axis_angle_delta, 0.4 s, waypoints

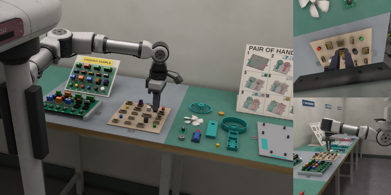R 698 -340 860, 0 1 -100, -100 4 0, 15. Camera -449 -550 1427, 89 19 -41, 23 -97 5

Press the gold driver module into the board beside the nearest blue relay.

position: -1.7 14.9 1.8; rotation: 0.47 0.84 0.28 0.1; gripper: 0.0
